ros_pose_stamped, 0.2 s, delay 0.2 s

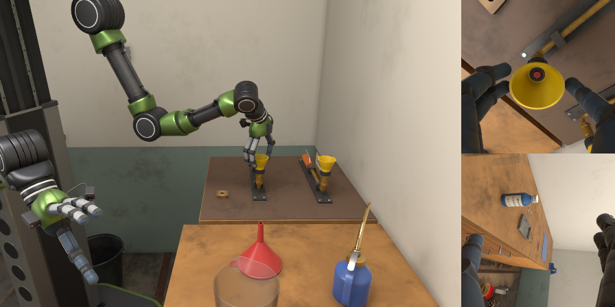R 487 -342 235, 93 -27 -24, 23 -7 97, 126, tips 0 -75 146, 12 74 147, -12 74 147. L 576 322 142, 0 0 -100, 40 92 0, 62, tips 0 40 146, 12 -39 147, -12 -39 147. Base. Camera 876 -668 582, -35 86 -38, 93 38 -1
right_pose: {position: {x: 0.4866, y: -0.3422, z: 0.2345}, orientation: {x: 0.629, y: 0.474, z: 0.371, w: 0.492}}
right_gripper: {position: 0.1261}
right_thumb: {thumb_x: 0.0000, thumb_y: -0.0749, thumb_z: 0.1456}
right_index: {index_x: 0.0115, index_y: 0.0737, index_z: 0.1467}
right_middle: {middle_x: -0.0115, middle_y: 0.0737, middle_z: 0.1467}
left_pose: {position: {x: 0.5763, y: 0.3225, z: 0.1418}, orientation: {x: 0.203, y: 0.979, z: -0.001, w: 0.000}}
left_gripper: {position: 0.0622}
left_thumb: {thumb_x: 0.0000, thumb_y: 0.0404, thumb_z: 0.1459}
left_index: {index_x: 0.0115, index_y: -0.0387, index_z: 0.1473}
left_middle: {middle_x: -0.0115, middle_y: -0.0390, middle_z: 0.1474}
base: {forward: 0.0000, left: 0.0000, turn_left: 0.000}

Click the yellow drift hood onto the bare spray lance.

right_pose: {position: {x: 0.4867, y: -0.3420, z: 0.2346}, orientation: {x: 0.630, y: 0.473, z: 0.373, w: 0.491}}
right_thumb: {thumb_x: 0.0000, thumb_y: -0.0748, thumb_z: 0.1456}
right_index: {index_x: 0.0115, index_y: 0.0736, index_z: 0.1468}
right_middle: {middle_x: -0.0115, middle_y: 0.0736, middle_z: 0.1468}
left_pose: {position: {x: 0.5758, y: 0.3226, z: 0.1528}, orientation: {x: 0.203, y: 0.979, z: -0.001, w: -0.001}}
left_gripper: {position: 0.0799}
left_thumb: {thumb_x: 0.0000, thumb_y: 0.0489, thumb_z: 0.1457}
left_index: {index_x: 0.0115, index_y: -0.0483, index_z: 0.1471}
left_middle: {middle_x: -0.0115, middle_y: -0.0478, middle_z: 0.1467}
